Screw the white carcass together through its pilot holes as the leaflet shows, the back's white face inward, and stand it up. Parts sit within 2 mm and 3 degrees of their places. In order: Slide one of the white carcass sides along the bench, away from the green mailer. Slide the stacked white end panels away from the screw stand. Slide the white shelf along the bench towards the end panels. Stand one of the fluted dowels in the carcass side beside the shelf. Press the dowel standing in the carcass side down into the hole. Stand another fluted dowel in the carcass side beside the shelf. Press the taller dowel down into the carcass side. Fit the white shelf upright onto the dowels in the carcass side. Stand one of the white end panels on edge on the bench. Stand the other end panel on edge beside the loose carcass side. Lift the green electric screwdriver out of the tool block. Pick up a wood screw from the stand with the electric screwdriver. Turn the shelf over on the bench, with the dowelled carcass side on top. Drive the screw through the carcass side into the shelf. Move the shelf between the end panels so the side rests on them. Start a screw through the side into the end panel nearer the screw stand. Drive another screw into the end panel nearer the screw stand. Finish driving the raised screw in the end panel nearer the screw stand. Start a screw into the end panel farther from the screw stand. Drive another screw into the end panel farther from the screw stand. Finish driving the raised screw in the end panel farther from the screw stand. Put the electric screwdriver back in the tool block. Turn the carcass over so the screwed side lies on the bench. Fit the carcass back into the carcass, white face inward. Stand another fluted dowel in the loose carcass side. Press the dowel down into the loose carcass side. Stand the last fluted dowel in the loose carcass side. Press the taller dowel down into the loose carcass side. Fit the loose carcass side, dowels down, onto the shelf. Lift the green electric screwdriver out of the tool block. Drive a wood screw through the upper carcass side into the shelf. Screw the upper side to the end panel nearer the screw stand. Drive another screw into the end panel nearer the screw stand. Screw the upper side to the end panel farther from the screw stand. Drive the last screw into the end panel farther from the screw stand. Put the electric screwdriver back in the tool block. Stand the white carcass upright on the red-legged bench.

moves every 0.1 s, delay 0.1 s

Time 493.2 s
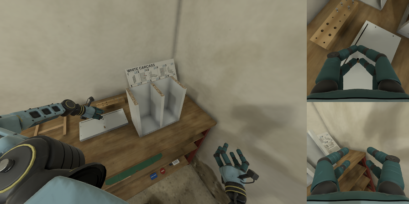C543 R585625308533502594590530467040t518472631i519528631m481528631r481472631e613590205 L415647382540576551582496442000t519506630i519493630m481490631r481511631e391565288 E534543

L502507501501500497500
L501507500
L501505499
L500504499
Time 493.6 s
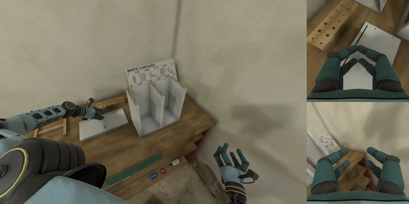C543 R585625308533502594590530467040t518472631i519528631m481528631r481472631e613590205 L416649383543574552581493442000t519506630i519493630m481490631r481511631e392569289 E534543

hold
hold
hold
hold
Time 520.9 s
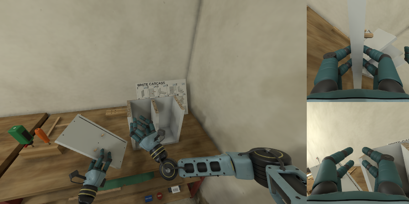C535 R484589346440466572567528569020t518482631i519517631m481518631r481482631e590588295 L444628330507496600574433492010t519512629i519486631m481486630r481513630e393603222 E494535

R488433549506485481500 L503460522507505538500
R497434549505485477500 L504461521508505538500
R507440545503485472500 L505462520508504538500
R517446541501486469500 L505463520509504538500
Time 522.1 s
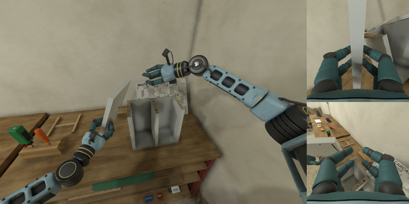C535 R500553379416538539538490592020t518482631i519518631m481518631r481482631e593553300 L449596350524493597586548482010t519513630i519486631m481486631r481512630e384591240 E494535

R567512500483508476500 L512474514510498536500
R561514498484508479500 L513476513510498536500
R551513497486507482500 L514477513510497536500
R541512496488506485500 L515477512510497536500
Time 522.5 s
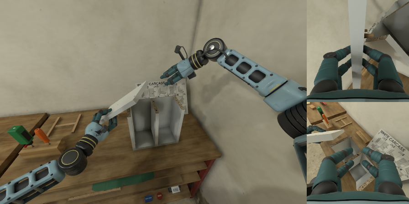C535 R521556380432565535542496590020t518482631i519518631m481518631r481482631e595546298 L453589355525493596560579490010t519513630i519486631m481486631r481512630e384587248 E494535

R531510496491505488500 L517477513510496535500
R523508497494504491500 L520477513509494534500
R514505497 L528477515507492530500
R508502498 L538476516504489525500
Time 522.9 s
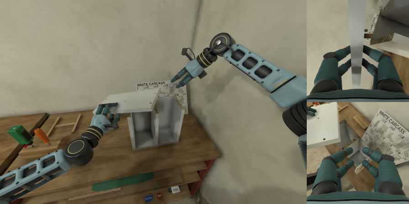C535 R532560379444577530547500588020t518482631i519518631m481518631r481482631e596543297 L458582359524493597526597501010t519513630i519486631m481486631r481512630e386584256 E494535

L552477518501484518500
L565480518499479511500
L573488515497475505500
L575496511497474501500e608520552
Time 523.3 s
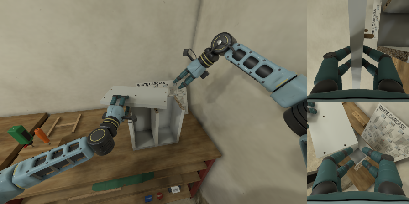C535 R534561379446579530548500588020t518482631i519518631m481518631r481482631e596543297 L471576366510495599501600505010t519513629i519486631m481486631r481512630e399585273 E494535

L563506505497477499500e599524530
R500499497500500500500 L546514500498483498500e579525511
L526519497499490498500t500464475i500550445m500550446e550522499
L512521497500495498500e526516495
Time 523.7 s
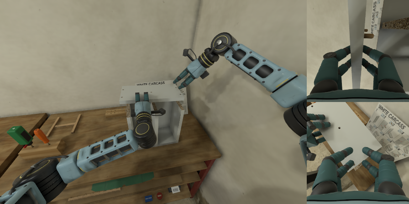C535 R534561379446579530548500588020t518482631i519518631m481518631r481482631e595543297 L490577369485498599498600501010t519513630i519486631m481486631r481512630e428592285 E494535

L503518498
L500515499
L500512499
L500508498
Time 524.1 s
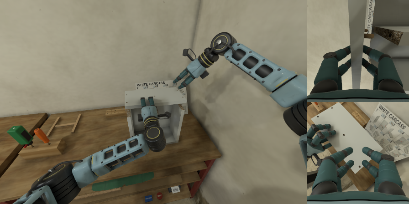C535 R534561379446579530548500588020t518482631i519518631m481518631r481482631e595543297 L493583369480499598499600500010t519513630i519486631m481486631r481512630e435596284 E494535

hold
L499502498501500498500
L498500498
hold
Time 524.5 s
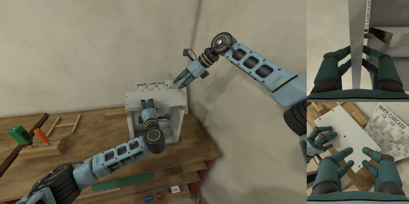C535 R534561379446579530548500588020t518482631i519518631m481518631r481482631e595543297 L493585369481499598499600501010t519513630i519486631m481486631r481512630e435597283 E494535

hold
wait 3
R497498497 L499497497
R496498496 L498497497
hold
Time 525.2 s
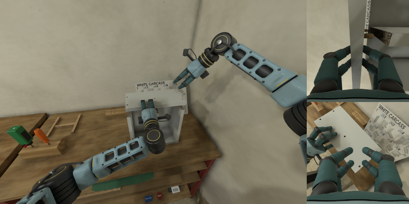C535 R534561379446579530548500588020t518482631i519518631m481518631r481482631e595543297 L493586369480500598500600500010t519513630i519486631m481486631r481512630e435597283 E494535

hold
hold
hold
R495502500 L499502498503500499500
R490505503 L499506499504500499500
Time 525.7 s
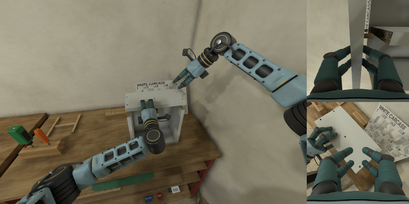C535 R533561379446579530548500588020t518482631i519518631m481518631r481482631e595543297 L493585369480500598500600500010t519513630i519486631m481486631r481512630e435597283 E494535

R484510506 L499509499505499499500
R478514509 L499509500
R473518512 L499509499
R470520514 L499508499502500499500
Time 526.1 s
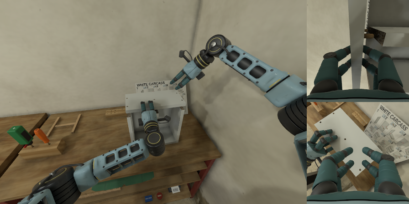C535 R530563381446579530548500588020t518482631i519518631m481518631r481482631e592544299 L493588369480496598500600504010t519513630i519486631m481486631r481512630e435598282 E494535

R468521515
R467522515 Lt500464476i500550444m500550445
R468523515
R470522513
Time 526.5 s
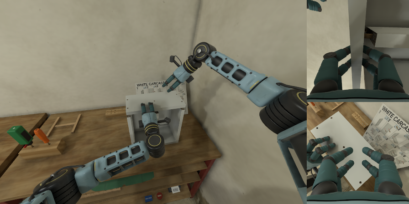C535 R521570386446579529548500588020t518482631i519518631m481518631r481482631e584546303 L493590369480495598500600505010t519513630i519486631m481486631r481512630e436599282 E494535

R476520510
R483517506
R489514503
R494511500500500500500
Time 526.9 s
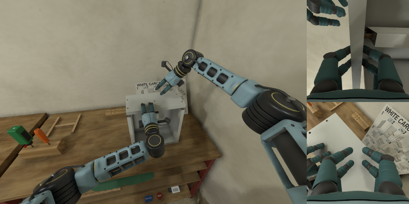C535 R513577390446579529548500588020t518482631i519518631m481518631r481482631e576548306 L493590369480496598500600505010t519513630i519486631m481486631r481512630e436599282 E494535

R497508499
R499505498
hold
hold
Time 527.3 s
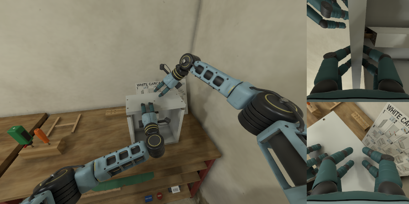C535 R511580391446579529548500588020t518482631i519518631m481518631r481482631e574549306 L493590369480496598500600505010t519513630i519486631m481486631r481512630e436599282 E494535

hold
hold
R499501498 L499500498
R499503498 L499501498
R499505498 L499502498
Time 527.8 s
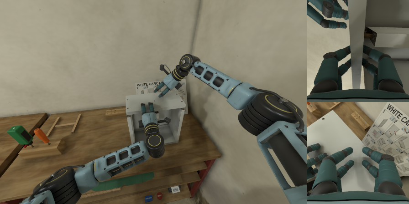C535 R512581391446579529548500588020t518482631i519518631m481518631r481482631e575550306 L493591369480495598500600505010t519513630i519486631m481486631r481512630e436599282 E494535

R500506497 L499503498501499499500
R500507497 L499504498
R500508497500499500500 L498504498
L498504498
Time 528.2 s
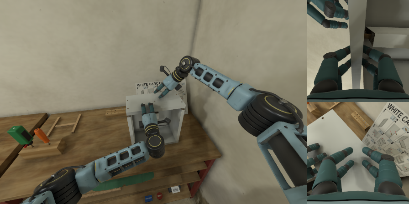C535 R512582391446579530548500588020t518482631i519518631m481518631r481482631e575550307 L493591370480495598501600505010t519513630i519486631m481486631r481512630e436599282 E494535

Lt500465477i500550443
Rm500499500
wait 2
R500507499r500498500 L498504498
R500508499 L498505498
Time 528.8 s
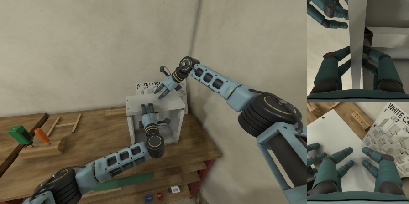C535 R511583392445578529547500588020t518482631i519518631m481519631r481483631e575551307 L493592370480495598501600505010t519513630i519486631m481486631r481512630e436599282 E494535

R500510498r500498501 L498507498
R499511498m500499501 L498508498
R499512498 L498509498
R500513499 L498510498
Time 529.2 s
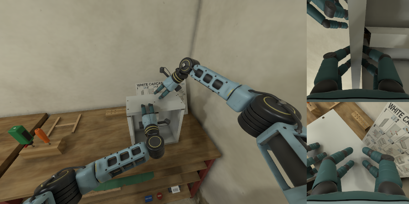C535 R511583392445578530547499588020t518482631i519518631m481519631r481483630e575551308 L493593370480494598501600506010t519512630i519486631m481485631r481512630e436600282 E494535

R500515499m500498500 L498511498
R500516499m500497500 L498512498t500463471i500550447m500551447
R500517499r500497501 L498513498
R500518500r500496502 L498514498
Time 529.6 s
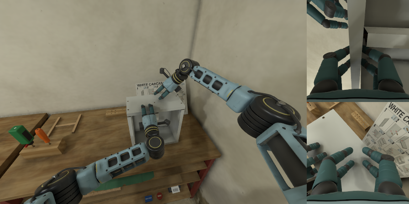C535 R511584392445578530547499588020t518482631i519518631m481519631r481483630e575552308 L493594371480494598501600506010t519512629i519485631m481484631r481511630e436600283 E494535

R500519500 L498514498
R500519500m500496500 L498514498
R500519500r500495502 L498514498
hold
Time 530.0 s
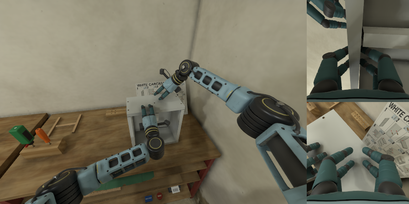C535 R511585393445578530547499588020t518482631i519518631m481519631r481484630e575553309 L493595371480493598501600507010t519510628i519484631m481483631r481509629e437601283 E494535

Rm500495500
Rr500494503 Lt500466474i500553446m500554446r500455451
hold
R500517500498500499500m500494500
Rr500493503
Rm500493500
Rr500492503 L498511498497500500500t500473482i500547463m500548463r500461466
R499514500 L498508498t500490495i500519492m500520492r500484492
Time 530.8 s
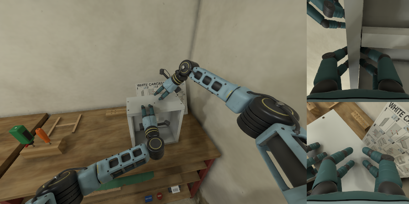C535 R511585393445578531547499588020t518482631i519518631m481519632r481484631e575553309 L493595372479492598501600508010t519509628i519483631m481482631r481509629e437601283 E494535

R499509500r500492503 L498505498t500501500i500499500m500499500r500501500e496499500
R499502500m500493499 L498500498t500503500i500497500m500497500r500503500e497497502
R499495499m500493499r500491503 L498495498t500506500i500497499m500497499r500506500
R499489499 L498493499t500514502i500493498m500493498r500518501
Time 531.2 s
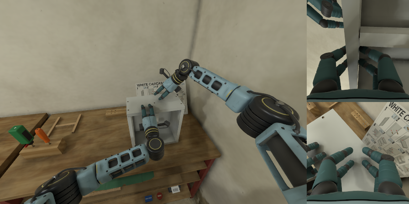C535 R512585392446579530547499588020t518482631i519518631m481516632r481483631e575552308 L493596370480494598500600506017t519511628i519477632m481477632r481510629e436600282 E494535

R499484498m500498499 Lt500514502i500492498m500492498r500516501
R499482496m500503500r500499500 Lt500511502i500496499m500497499r500512501
R499485496m500505500r500505498 L499498496500500500500i500499500
Li500501501
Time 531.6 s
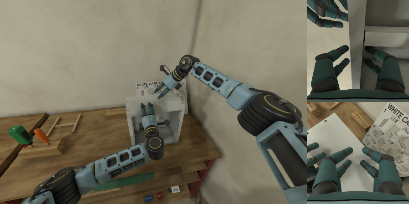C535 R512581391446579529547500588020t518482631i519518631m481514631r481476633e575550307 L493594369480495598501600505037t519525630i519472630m481471631r481525630e436600281 E494535

Rr500505498 Lt500501501i500501501
R499499499 Lr500501501
Rm500501500
L500500499
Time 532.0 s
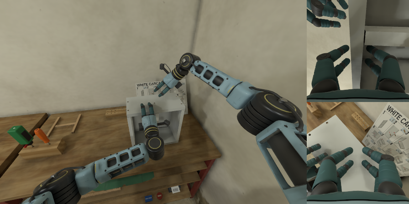C535 R511579391446579529547500588020t518482631i519518631m481517631r481481631e574549307 L493594369480495598500600505038t519527631i519472631m481472631r481526631e436600281 E494535

hold
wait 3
R500501498
R500501498 L499501499
hold
